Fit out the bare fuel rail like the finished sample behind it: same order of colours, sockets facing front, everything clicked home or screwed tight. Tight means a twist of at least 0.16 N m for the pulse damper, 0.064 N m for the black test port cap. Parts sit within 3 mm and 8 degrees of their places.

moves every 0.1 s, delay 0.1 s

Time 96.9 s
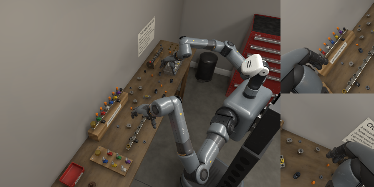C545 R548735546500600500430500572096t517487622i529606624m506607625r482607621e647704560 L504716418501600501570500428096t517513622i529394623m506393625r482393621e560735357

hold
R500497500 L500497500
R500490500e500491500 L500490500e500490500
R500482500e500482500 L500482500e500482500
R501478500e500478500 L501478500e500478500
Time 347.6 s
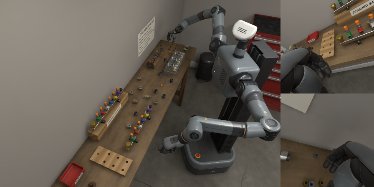C545 R577772708500600500443500582040t516519624i526575625m506575624r487540567e649675643 L536759400500600500600500503041t517482624i526425624m506424625r487460567e650711398

R522482490e526489486
R513491495e517496493
Re506500498
hold
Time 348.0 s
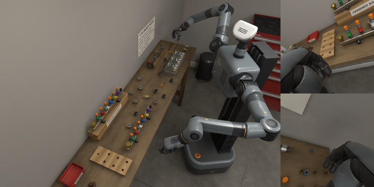C545 R587764703500600500443500582040t516519624i526575625m506575624r487540567e659670637 L536759400500600500600500503041t517482624i526425624m506424625r487460567e650711398

R499500500
hold
hold
R501499500
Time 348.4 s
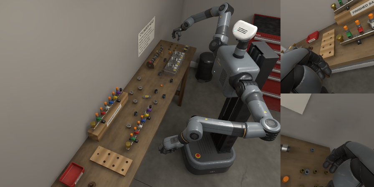C545 R586764703500600500443500582040t516519624i526575625m506575624r487540567e659670637 L536759400500600500600500503041t517482624i526425624m506424625r487460567e650711398

hold
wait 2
Rt500499500i500501500
Rt500492501i501509502m500491497
Rt500484501i501516502m500478481
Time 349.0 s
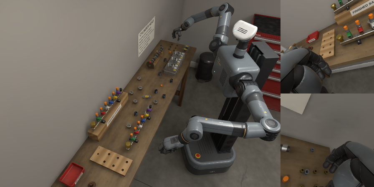C545 R587764703500600500443500582040t516518624i526575625m506575624r487540567e659670637 L536759400500600500600500503041t517482624i526425624m506424625r487460567e650711398

Rt500476499i502524499m500472462
Rt501480498i502520497m500481458
Rt501486498i501513497m500493474
Rt500492498
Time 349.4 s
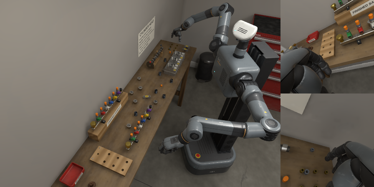C545 R587764703500600500443500582060t517496624i528600625m506545586r487540567e659670637 L536759400500600500600500503041t517482624i526425624m506424625r487460567e650711398

Rm500500497
hold
Rt500499500
hold
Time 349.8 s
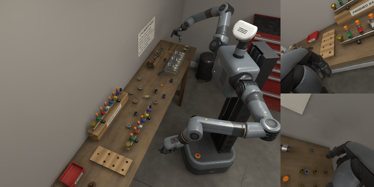C545 R587764703500600500443500582071t517488622i529605624m506544576r487540567e659670637 L536759400500600500600500503041t517482624i526425624m506424625r487460567e650711398

hold
hold
R498504502501501500500t500505502i499490502
R495508504501503500500t500510502i498484502
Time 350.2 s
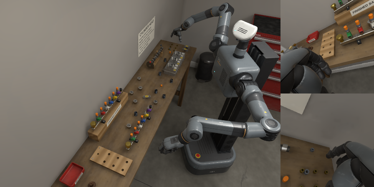C545 R587764703500600500443500582071t517487622i529605624m506544575r487540567e659670637 L536759400500600500600500503041t517482624i526425624m506424625r487460567e650711398

R494511505500504500500t500510501i499486500
R493511505500504500500t500511500i499490499
R494510505500504500500t500511500i499490500
R494510504501504500500t500512500i499487500
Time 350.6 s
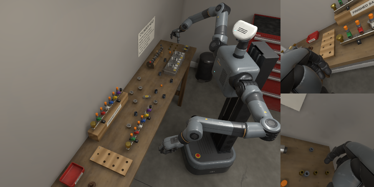C545 R583769706500600500448500586045t517503624i527585625m506544575r487540567e652671639 L536759400500600500600500503041t517482624i526425624m506424625r487460567e650711398

R494510505501504500500t500512500i499487500
R494510505500503500500t500511500i499488500
R494510505500503500500t500509500i500495500
R494510505501504500500t500508500i500496500
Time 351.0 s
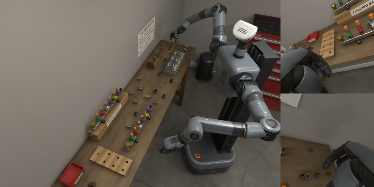C545 R581774708500600501453499588024t517517624i526570625m506544575r487540567e647673641 L536759400500600500600500503041t517482624i526425624m506424625r487460567e650711398

R494510504501504500500t499500500i500499500
R494510504500504500500t500501499i499494499m500500499r500500499
R494510505500504500500t500502500i500499500r500501500
R495511505500504500500i500499500
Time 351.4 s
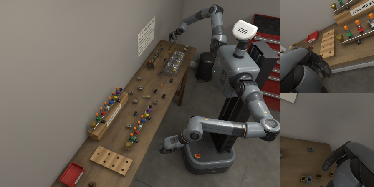C545 R578778710500600501458499591020t517519623i525567624m506544575r487540566e643675643 L536759400500600500600500503041t517482624i526425624m506424625r487460567e650711398

R495511504501503500500t501508499i500495499m500499498r500500499
R495511503501503500500t500503500i500502500m500499500r500499500
R495511503500504500500m500500501
R496511503500504500500r500500501
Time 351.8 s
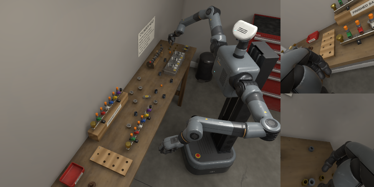C545 R576783711500600502463498593014t517525623i525566624m506543574r487540566e639679645 L536759400500600500600500503041t517482624i526425624m506424625r487460567e650711398

R497512503
R497512502501501500500
R498512501
R499512501
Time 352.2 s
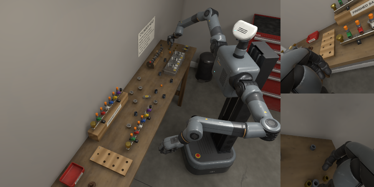C545 R575788713500600502466498594016t517524624i526569625m506544575r487540567e637683647 L536759400500600500600500503041t517482624i526425624m506424625r487460567e650711398

hold
R500502500
hold
hold
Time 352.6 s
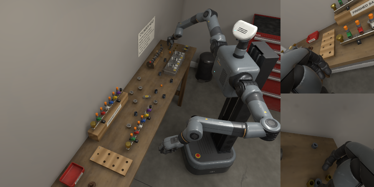C545 R575790713500600502466498594016t517524624i526569625m506544575r487540567e636685648 L536759400500600500600500503041t517482624i526425624m506424625r487460567e650711398

R497501503t500506500i500495500
R494503507t500512500i499490500
Rt500506500i499493500
Rt500505499i499496499m500500499r500500499
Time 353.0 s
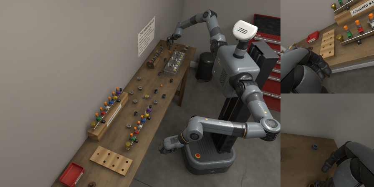C545 R573791714500600502466498594005t517531624i525562625m506544575r487540567e636687649 L536759400500600500600500503041t517482624i526425624m506424625r487460567e650711398

R500499500t500501500i500498500m500499500r500500499
Rt500501500i500498500m500499500
Rt500506498i499494498m500500498r500500499
Rt500501500i500499500m500501500r500500501
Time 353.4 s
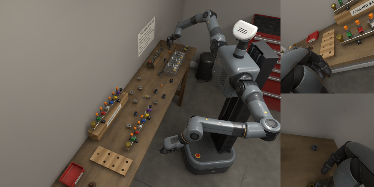C545 R573791714500600502466498594000t517535623i524558624m506543574r487540566e635687649 L536759400500600500600500503041t517482624i526425624m506424625r487460567e650711398

Rt500502500i500499500r500500501
Rt501505499i500495499m500500499r500500498
R500500500t500500501i500500501m500500501r500500501
R500502500t500502500i500499500m500499500r500500501
R500504500t499497501i500503501m500500501
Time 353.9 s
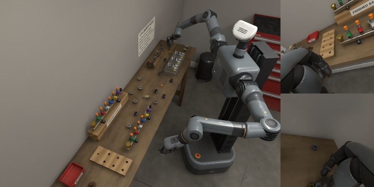C545 R573791715500600502466498594000t517538623i524554624m506544574r487540565e635687649 L536759400500600500600500503041t517482624i526425624m506424625r487460567e650711398

R500506500
R500506500
R500506500t500499500
R500500500
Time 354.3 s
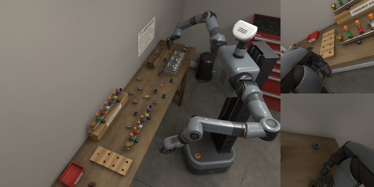C545 R573793715500600502466498594000t517536623i524557625m506544575r487540567e635689650 L536759400500600500600500503041t517482624i526425624m506424625r487460567e650711398

hold
hold
hold
hold
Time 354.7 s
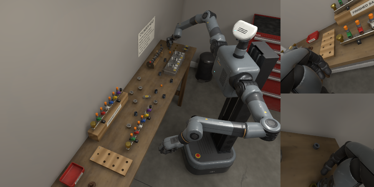C545 R573793715500600502466498594000t517536623i524557625m506544575r487540567e635689650 L536759400500600500600500503041t517482624i526425624m506424625r487460567e650711398

hold
hold
R501501500
R506501496
R511501492
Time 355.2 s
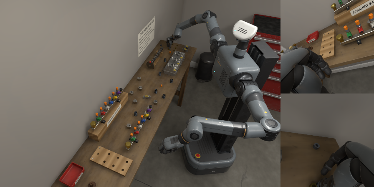C545 R573793715500600502466498594000t517536623i524557625m506544575r487540567e635689650 L536759400500600500600500503041t517482624i526425624m506424625r487460567e650711398

R509501493
hold
hold
Rt500498501
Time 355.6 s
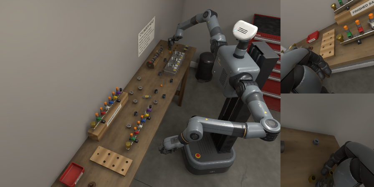C545 R576793712500600502466498594000t517536623i524557625m506544575r487540567e636686649 L536759400500600500600500503041t517482624i526425624m506424625r487460567e650711398

R500499501t500495501i500503500
R502488500t500488501i501509500
R505475499t500481500i501514500
R510464496499500501500t500488499
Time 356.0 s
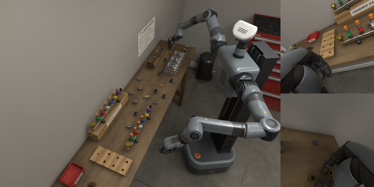C545 R576790712500600502466498594009t517528624i525563625m506544575r487540567e637682647 L536759400500600500600500503041t517482624i526425624m506424625r487460567e650711398

R516461493t500495499
R519460492499500500500
R519463492498500500500t500501500
R518468493
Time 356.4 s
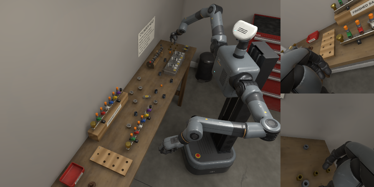C545 R582775709499600502465498594021t517520623i526572625m506544575r487540567e642672641 L536759400500600500600500503041t517482624i526425624m506424625r487460567e650711398

R514474494
R508486496499500499500
R503496499
hold
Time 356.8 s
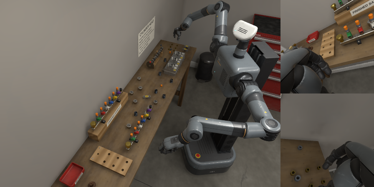C545 R588764707500600500466500594021t517520623i526572625m506544575r487540567e650665635 L536759400500600500600500503041t517482624i526425624m506424625r487460567e650711398

hold
hold
hold
Rt500499501i500502501m500500501
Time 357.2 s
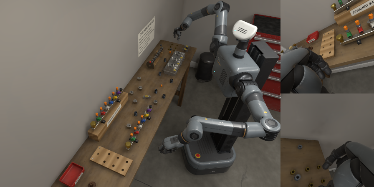C545 R588764707500600500466500594021t517520623i526572625m506544575r487540567e650665635 L536759400500600500600500503041t517482624i526425624m506424625r487460567e650711398

Rt500492501i501510502m500501511
Rt500481501i502519501m500512532
Rt500473499i503527499m500542545
Rt500475497i502524496m500554535
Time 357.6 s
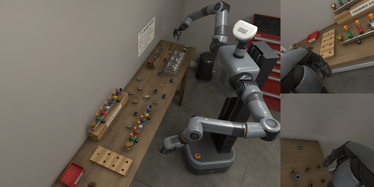C545 R588764707500600500466500594036t517512625i527583627m506545590r487540567e650665635 L536759400500600500600500503041t517482624i526425624m506424625r487460567e650711398

Rm500548515
Rm500526501
Rm500511499
hold
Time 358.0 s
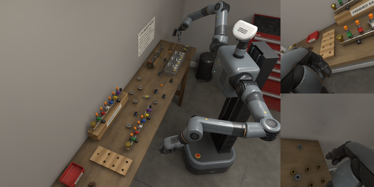C545 R588764707500600500466500594096t517487622i529603625m506605625r487540567e650665635 L536759400500600500600500503041t517482624i526425624m506424625r487460567e650711398

R499499500t500505502i500497500m500493500
R497497500t500511502i499491500m500488500
R495499501500501500500t500511502i499491500m500488500
R495504501500502500500t500511501i499493499m500488500
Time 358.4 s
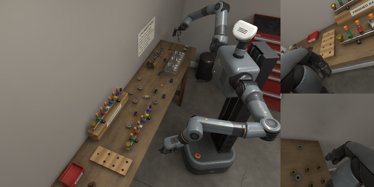C545 R588764707500600500466500594090t517491623i528597626m506600625r487540567e650665635 L536759400500600500600500503041t517482624i526425624m506424625r487460567e650711398

R495508501500503500500t500507500i499493499m500488500
R495508501500504500500i499491499m500488500
R496509501500505500500t500504499i499490500m500488500
R496509501500505500500t500509499i499488500m500488500
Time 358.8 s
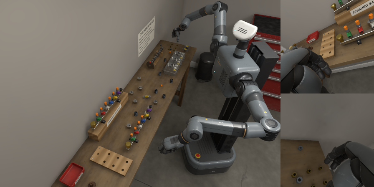C545 R585766707500600500470500595065t517503624i527586625m506584625r487540567e646666636 L536759400500600500600500503041t517482624i526425624m506424625r487460567e650711398

R496509501500504500500t500510500i499488500m500489500
R496509501500504500500t500510500i499493500m500495500
R496509501500504500500t500511500i499495500m500496500
R496509501500504500500t500511500i500497500
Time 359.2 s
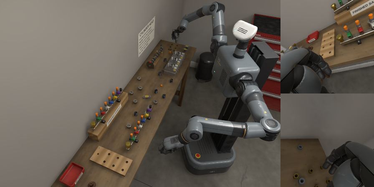C545 R583770708500600499476501597042t517513624i526572625m506571625r487540567e642668638 L536759400500600500600500503041t517482624i526425624m506424625r487460567e650711398

R496509501500505500500t500501500m500498500
R495509501501505500500t500504499i500496499m500496499r500500498
R495509500501504500500t500503500i500499500m500500499r500500499
R496509501500504500500t500506499i500498499m500499499
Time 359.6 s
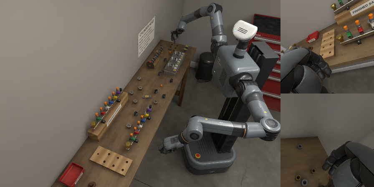C545 R582775708500600500483500599031t517521624i525569625m506568624r487540566e638671640 L536759400500600500600500503041t517482624i526425624m506424625r487460567e650711398

R496509501500504500500t500501500i500501500m500502500r500500501
R496509501500504500500t500501500m500501501
R496509500500504500500i500502501
R496510500500504500500
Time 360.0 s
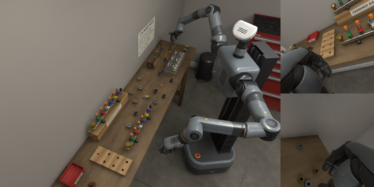C545 R580779709500600500489500599027t517525623i525568624m506569624r487540566e636674642 L536759400500600500600500503041t517482624i526425624m506424625r487460567e650711398

R497510500500504500500
R497510501500504500500
R497509501500505500500
R498510500500505500500
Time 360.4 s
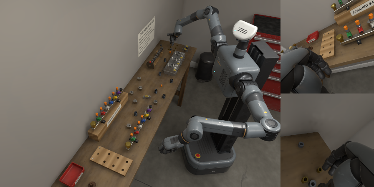C545 R578783709500600500495500600027t517525623i526569625m506569625r487540567e635678644 L536759400500600500600500503041t517482624i526425624m506424625r487460567e650711398

R498510500
R498510500
R498510500
R499510500
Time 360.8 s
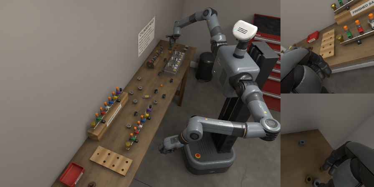C545 R577787709499600500500500600027t517525623i526569625m506569625r487540567e634682646 L536759400500600500600500503041t517482624i526425624m506424625r487460567e650711398

R500508500
hold
hold
hold
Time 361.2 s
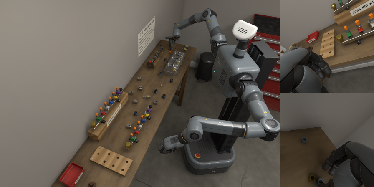C545 R577790709499600500500500600027t517525623i526569625m506569625r487540567e634685648 L536759400500600500600500503041t517482624i526425624m506424625r487460567e650711398

R500501499
R500503499501501499500
R501505499
R501506499
R501506500
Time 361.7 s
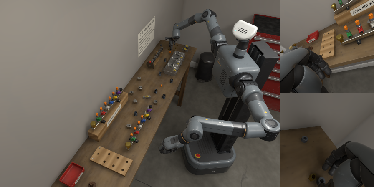C545 R577792709500600501501499600027t517525623i526569625m506569625r487540567e634686648 L536759400500600500600500503041t517482624i526425624m506424625r487460567e650711398

R501505500
R501505500
R500506500
R500506500
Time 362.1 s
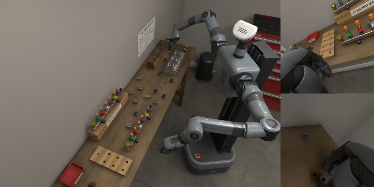C545 R578794709500600501501499600027t517525623i526569625m506569625r487540567e633688649 L536759400500600500600500503041t517482624i526425624m506424625r487460567e650711398

R500506500
R500505500
R500500499
Rt500499500
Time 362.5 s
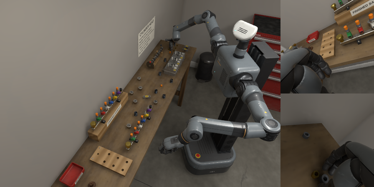C545 R577795709500600501501499600027t517525623i526569625m506569625r487540567e633689649 L536759399500600500600500503041t517482624i526425624m506424625r487460567e650711398

hold
hold
hold
R500500500
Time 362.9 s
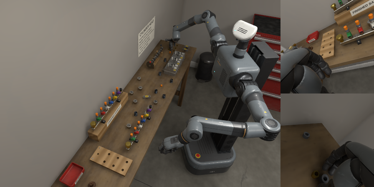C545 R577795709500600501501499600028t517524623i526569625m506569625r487540567e633688649 L536759400500600500600500503041t517482624i526425624m506424625r487460567e650711398

Rt500505500i499494500m500495500
R500501500499499500500
R500501500i499493500m500495500
Rt500504500i499493499m500495500
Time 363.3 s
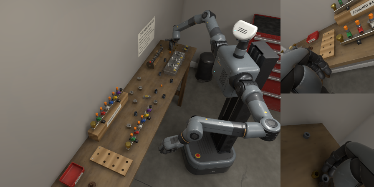C545 R577795709500600500500500600019t517529623i525564625m506564625r487540567e633688649 L536759400500600500600500503041t517482624i526425624m506424625r487460567e650711398

Ri499493499m500495500
Rt500504500i499494500m500495500
Rt500499500i500499500m500495500
Rt500502499i500498499m500498499
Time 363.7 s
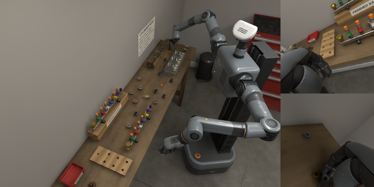C545 R577795709500600500500500600012t517530624i525559625m506559625r487540567e633688649 L536759400500600500600500503041t517482624i526425624m506424625r487460567e650711398

Rt501511497i500495498m500496498r500500498
Rt502518494i499492497m500494496r500500497
Rt502520494i499490497m500492496r500500497
Ri499490496r500500497
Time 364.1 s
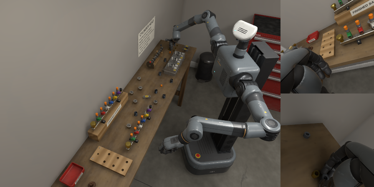C545 R577796709500600500500500600009t517533623i525558625m506558624r487540564e633688649 L536759400500600500600500503041t517482624i526425624m506424625r487460567e650711398

Ri499489496r500500497
R500493500r500500497
R500476499r500500497
R497462493500497500500
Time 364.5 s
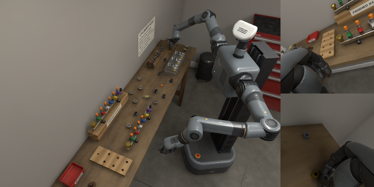C545 R577793709500600500500500600008t517533623i525558625m506558624r487540561e633687649 L536759400500600500600500503041t517482624i526425624m506424625r487460567e650711398

R492460479500493500500r500501497
R488469465500490500500
R484482455499488500500
R482492451499488500500r500501499
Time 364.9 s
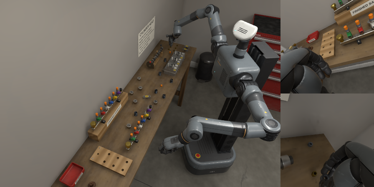C545 R572778695500600500486500599008t517533623i525558625m506558624r487541557e635671640 L536759399500600500600500503041t517482624i526425624m506424625r487460567e650711398

R482496450500488500500
R482496450500488500500
R482495449499489500500
R482495449499489500500
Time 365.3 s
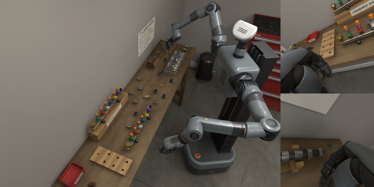C545 R564776673500600500469500595008t517533623i525558625m506558624r487542557e634667636 L536759400500600500600500503041t517482624i526425624m506424625r487460567e650711398

R481496449499488500500
R482497450499488500500
R482497449500488500500
R482496449500488500500
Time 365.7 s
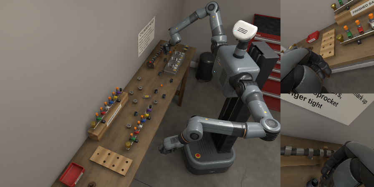C545 R555775651500600500452500588008t517533623i525558625m506558624r487542557e634668637 L536759400500600500600500503041t517482624i526425624m506424625r487460567e650711398

R482496449499488500500
R482496449499488500500
R482497448499488500500
R483498451500488500500
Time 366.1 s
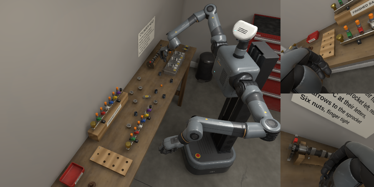C545 R548773631500600500439500579008t517533623i525558625m506558624r487542557e632673641 L536759400500600500600500503041t517482624i526425624m506424625r487460567e650711398

R485497457500490500500e495578531
R487497461499491500500e489573518
R487497455499489500500e479561505
R487496449500488500500e471554496 Le500500500
